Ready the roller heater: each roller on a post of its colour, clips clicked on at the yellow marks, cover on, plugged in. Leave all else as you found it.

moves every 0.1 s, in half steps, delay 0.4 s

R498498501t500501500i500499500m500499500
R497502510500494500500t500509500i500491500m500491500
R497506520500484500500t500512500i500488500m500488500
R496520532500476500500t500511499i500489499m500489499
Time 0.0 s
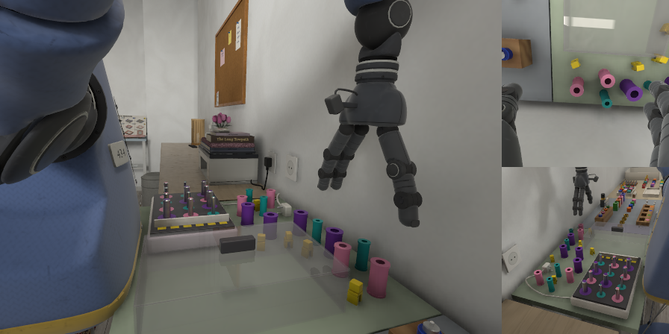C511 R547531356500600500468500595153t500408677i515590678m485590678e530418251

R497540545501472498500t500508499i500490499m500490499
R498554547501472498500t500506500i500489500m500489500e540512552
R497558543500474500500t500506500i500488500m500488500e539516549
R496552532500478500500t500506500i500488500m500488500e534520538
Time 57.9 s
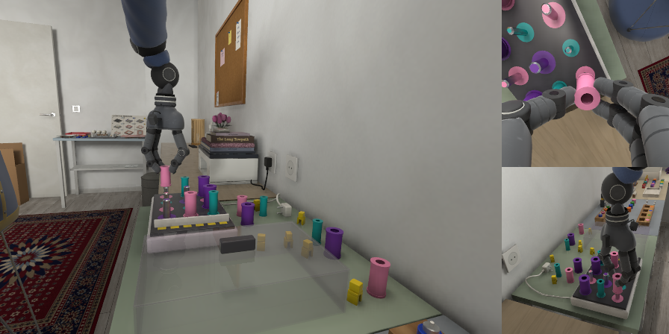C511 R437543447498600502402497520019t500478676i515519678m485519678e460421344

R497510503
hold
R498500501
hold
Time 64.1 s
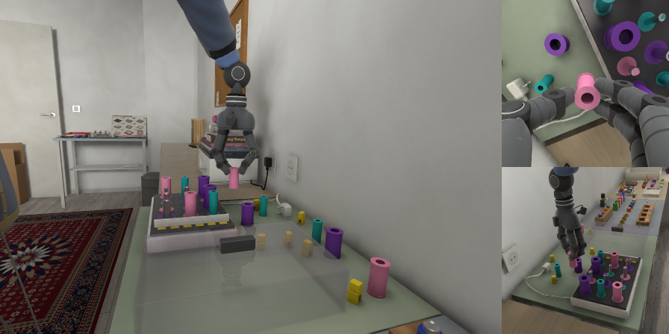C511 R486538443500600500402500521020t500478676i515520678m485520678e461421339

R480510499
hold
hold
hold
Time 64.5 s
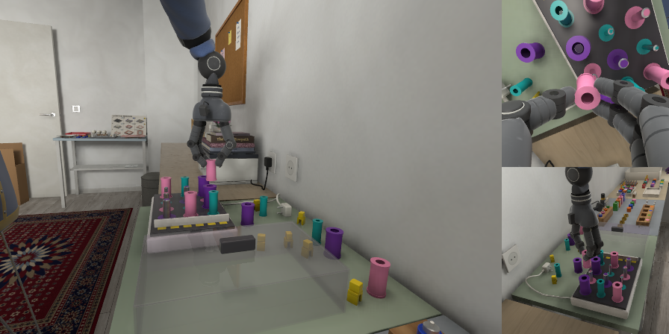C511 R470535442500600500402500521019t500478676i515520678m485519678e459418336

R499502504499500502500
R499506504501500504500
R499510502
R498512501
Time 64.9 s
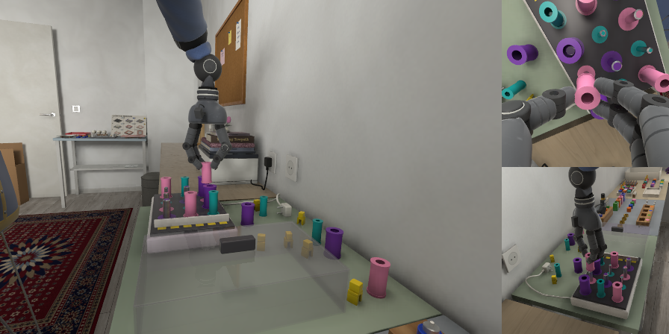C511 R469536442499600500402499521019t500478676i515520678m485519678e459419336

R498516501
R498520501
R498528501
R498536501
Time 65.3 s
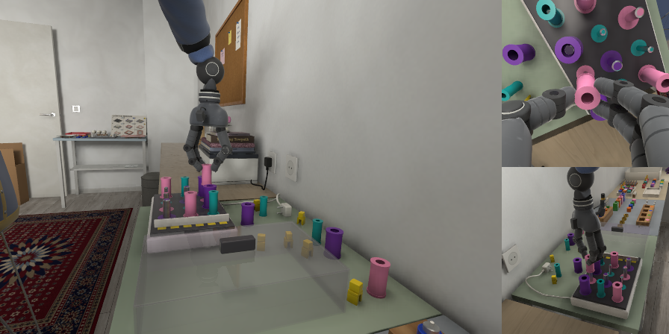C511 R469538442497600501402497521019t500478676i515520678m485519678e461421336

R498534499
R496528499e509514504
R498518501
R497508503
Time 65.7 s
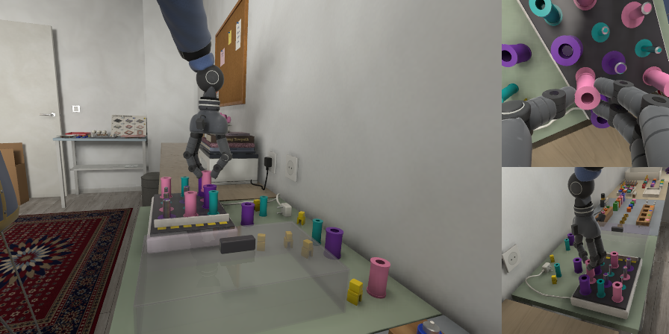C511 R469544442497600500402497521019t500478676i515520678m485519678e463424337

hold
hold
R498500499t500511496i500492497m500491497
Rt500504499i500497499m500497499
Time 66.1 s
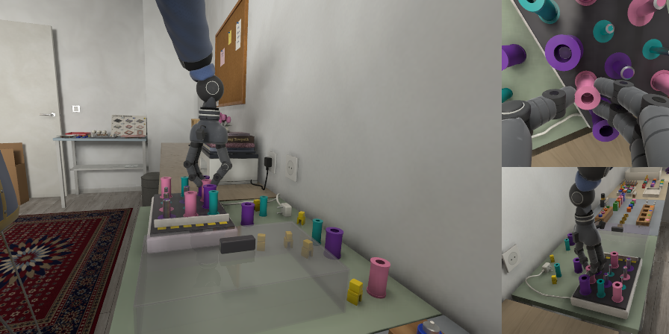C511 R469550442497600500402497521019t500478676i515520678m485519678e465427338

R498498501t500499500i500501500m500501500
R498494501t500498500i500502500m500502500
R498482501t500497500i500503500m500503500
R498466501t500496500i500504500m500504500
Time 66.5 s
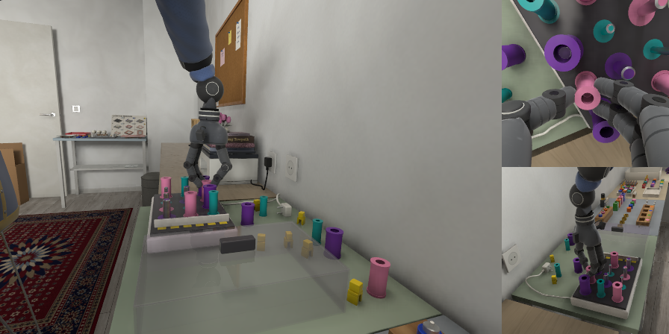C511 R469550442497600501402497521019t500478676i515520678m485520678e465427338

R506448502t500495500i500505500m500506500
R522442504t500497500m500504500
R552464505e490486508
R580492509
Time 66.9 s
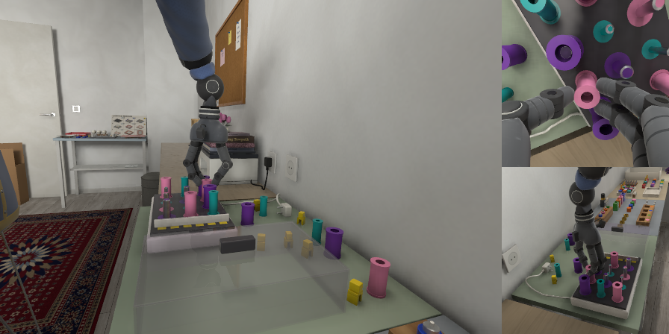C511 R469548442497600501402497521026t500475676i515523678m485523678e464426337

R593514510499500498500
R593528510
R589536509
R583540507e517534531
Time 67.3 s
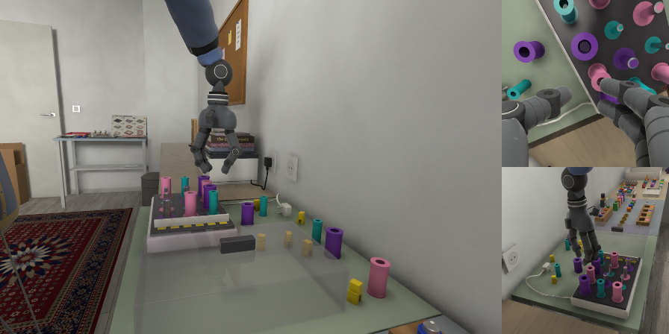C511 R477539442497600501402497521034t500471676i515527678m485527678e461422337

R575538507e515530531
R562532508
R546526506501500496500
R532520502
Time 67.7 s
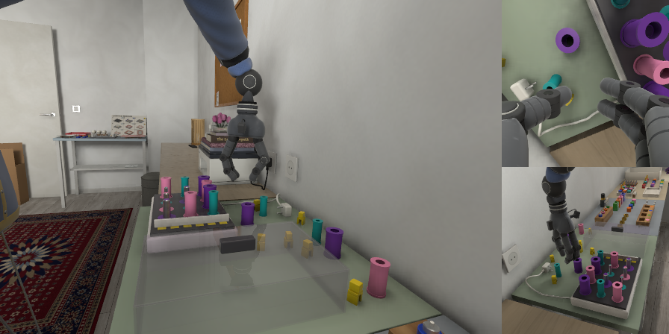C511 R500547444497600500402497521034t500471676i515527678m485527678e465429344

R514510502
R501500502
hold
hold
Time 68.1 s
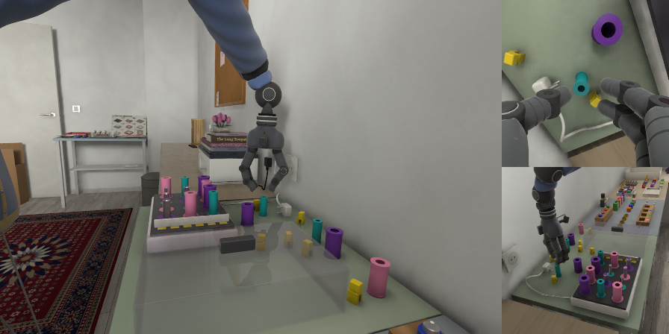C511 R512554445498600500402498521034t500471676i515527678m485527678e467434349

R498508501499500498500t500503500i500496500m500496500
R498520501t500502500i500499500m500498500
R497528503t500507498i500495498m500494498
R498528501t500501500i500499500m500499500
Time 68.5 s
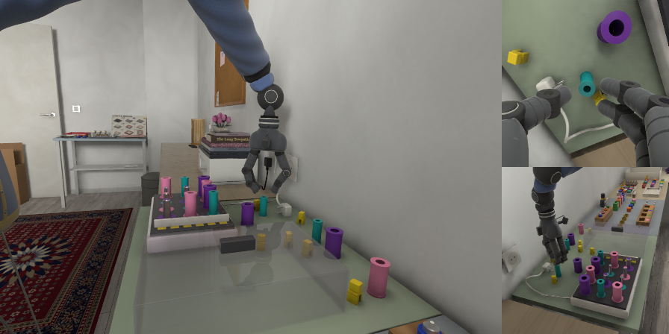C511 R512554445499600500402499521034t500471676i515527678m485527678e468434349

R498522499t500505499i500495499m500495499
R498514499t500499501i500500501m500501501
R498506501t500503500i500498500m500497500
Rt500498501i500502501m500502501
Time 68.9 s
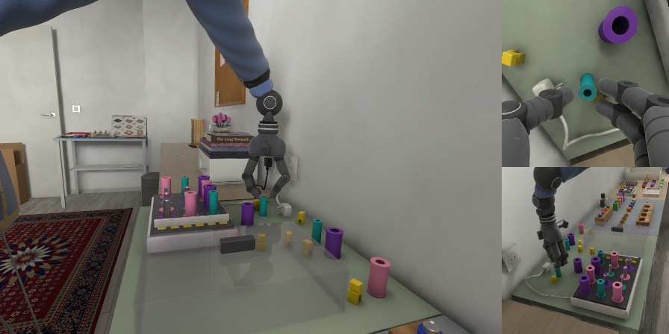C511 R512560445499600500402500521025t500476675i515524677m485523677e469437350

hold
hold
Rt500504500i500496500m500495500
hold
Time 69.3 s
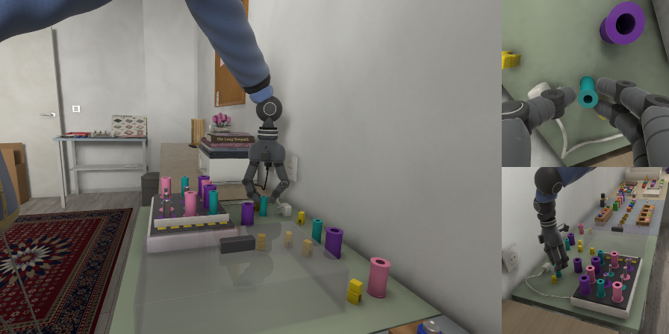C511 R512562445500600500402500521025t500476676i515523678m485523678e470439350

Rt500504500i500495500m500494500
Rt500504500i500495500m500495500
Rt500504500i500495500m500494500
Rt500499500i500499500m500500499
Rt500505498i500497499m500495498
Rt500512495i500493497m500491496
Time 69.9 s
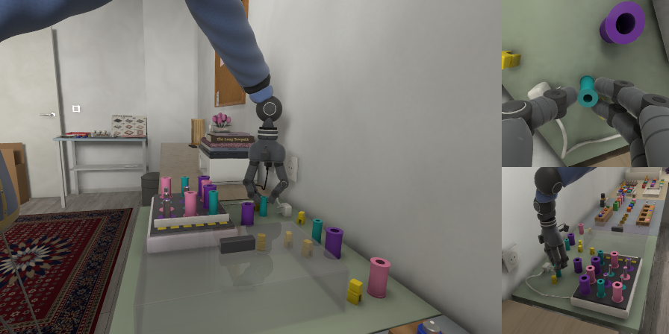C511 R512562445500600500402500521016t500480676i515519678m485518678e470439350

Rt500516493i500489495m500488495
Rt500514494m500488495
R498488501m500487495
R498472501
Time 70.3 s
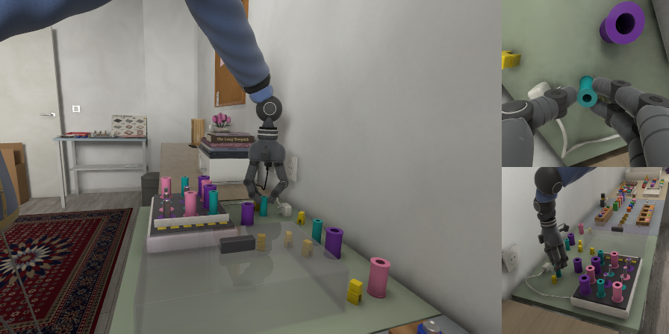C511 R512562445500600500402500521015t500480677i515517678m485516678e470438350

R496454501e487476503
R494438498
R477430492500502500500
R453428483500506500500
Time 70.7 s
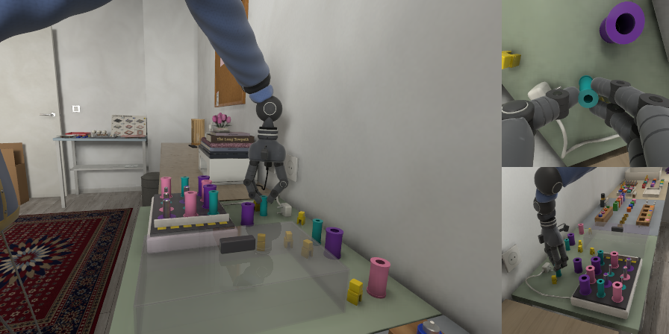C511 R512562445500600500402500521011t500482676i515516677m485516678e470438350

R432436474498506499500
R422444467498506499500e481462454
R417450468499508502500e482466450
R415454468499508502500e484474450
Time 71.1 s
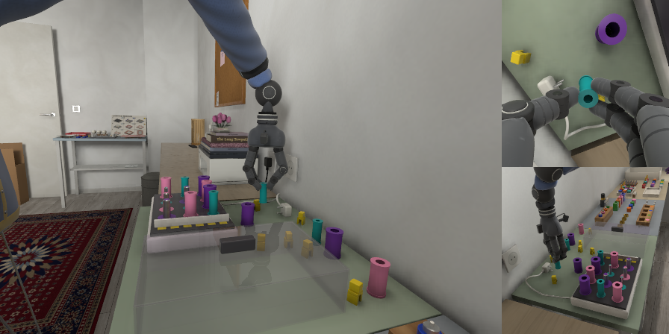C511 R511550445500600500402500521011t500482676i515516677m485516678e466431347

R414462465499506502500e486478451
R410468464499506502500e486480451
R409474462498508501500
R406482463498508501500
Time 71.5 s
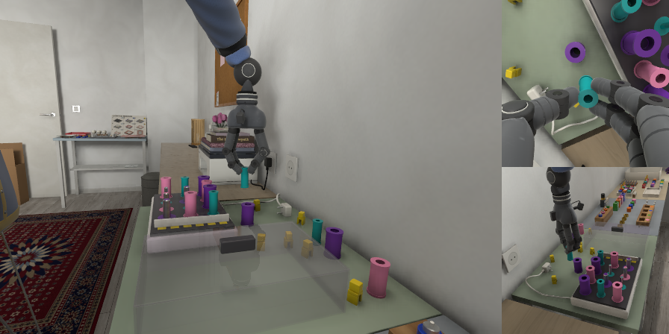C511 R495537438501600500404501526011t500482676i515516677m485516678e461422336

R415498468499506504500
R429516471499506504500e504508470
R449530481499506502500e506512483
R471534490499504502500
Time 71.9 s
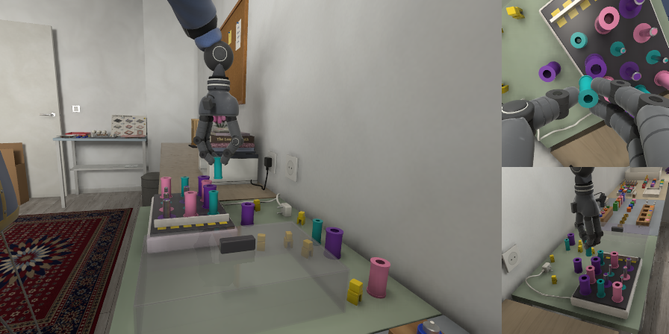C511 R474529429501600500405501532011t500482676i515516677m485516678e457416322

R486526496
hold
hold
hold
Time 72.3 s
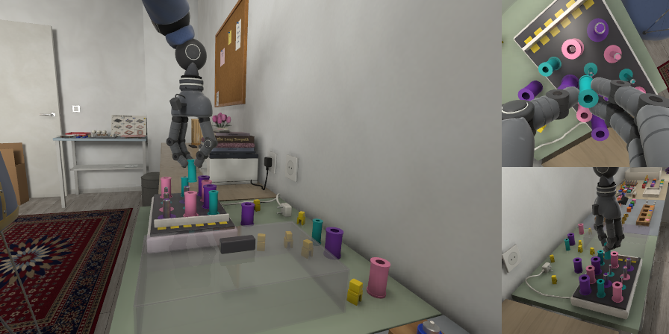C511 R460533423501600500407501536011t500482676i515516677m485516678e458418318

R498498501
hold
R499504502501500504500
R501508502502502507500
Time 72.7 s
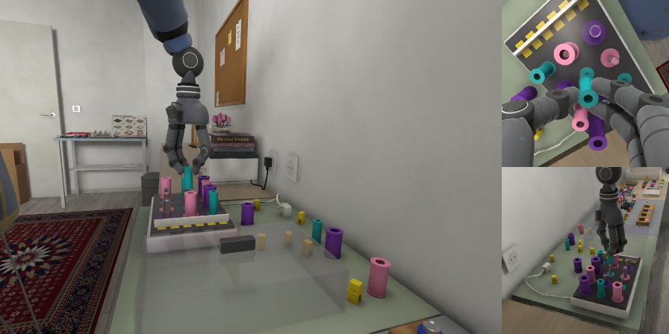C511 R460536423500600500407500537011t500482676i515516677m485516678e459419318

R501512502
R498514501
R495516503
R495520503
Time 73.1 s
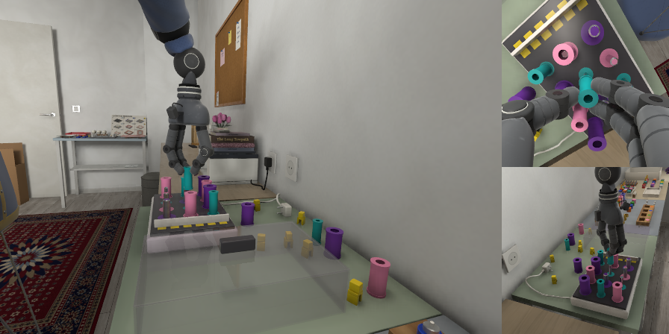C511 R460537423497600501407497537011t500482676i515516677m485516678e460421317

R498528501
R498534499
R498532501
R498526501e510516503
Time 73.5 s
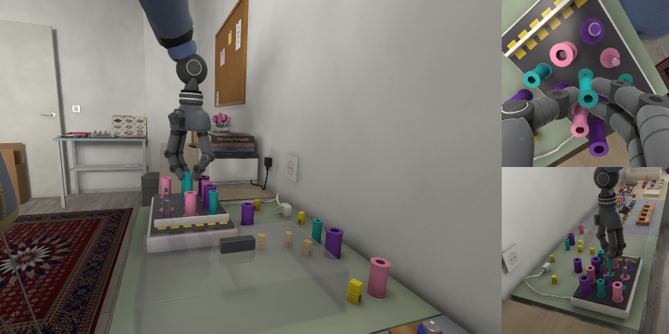C511 R460541423497600501407497538011t500482676i515516677m485516678e462423318

R498518501e506510502
R496510501e504508499
hold
hold
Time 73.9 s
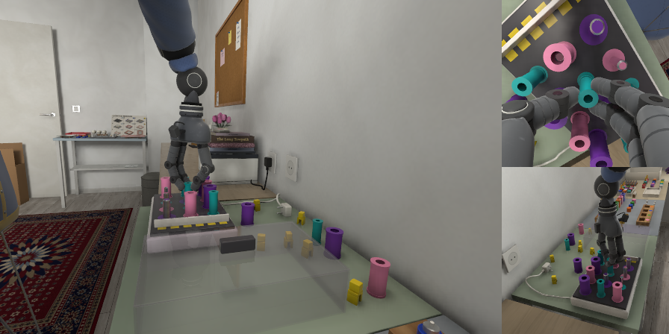C511 R460549423497600501407496538011t500482676i515516677m485516678e464427319

hold
hold
R498500501t500510497i500493498m500491497
R498502501t500503499i500498499m500497499
R498500501t500499500i500501500m500501500
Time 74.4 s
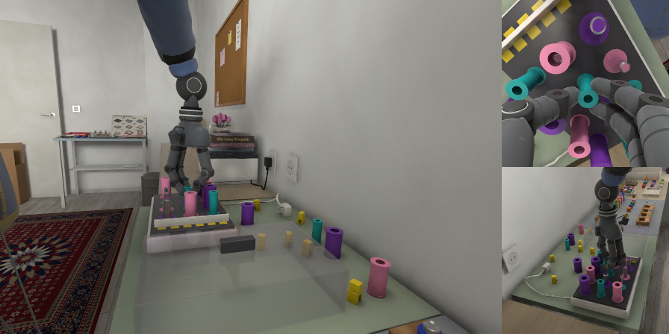C511 R460550423497600501407497538012t500482676i515516677m485516678e464428319

R498496501t500498500i500502500m500502500
R498482501t500497500i500503500m500503500
R500466500t500496500i500504500m500504500
R506446502500498500500t500489500i500512500m500513500
R520438503e482470491
R550452507501496498500m500508500
R578472508499494498500
